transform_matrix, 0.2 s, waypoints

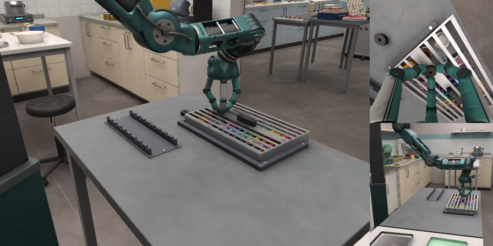R 493 -236 56, 1 0 -100, -16 -99 0, 25, tips 0 -22 153, 18 10 152, -18 10 152. Base. Camera -347 -496 402, 83 38 -42, 41 -91 -2
matrix: 0.986 -0.164 0.006 0.493 -0.164 -0.986 0.000 -0.236 0.006 -0.001 -1.000 0.056; gripper: 0.025; thumb: 0.000 -0.022 0.153; index: 0.018 0.010 0.152; middle: -0.018 0.010 0.152
base: 0.000 0.000 0.000

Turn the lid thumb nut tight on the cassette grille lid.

matrix: 0.913 -0.407 0.006 0.493 -0.407 -0.913 -0.001 -0.235 0.006 -0.002 -1.000 0.055; gripper: 0.007; thumb: 0.000 -0.016 0.151; index: 0.012 0.007 0.149; middle: -0.011 0.007 0.149
base: 0.000 0.000 -0.001
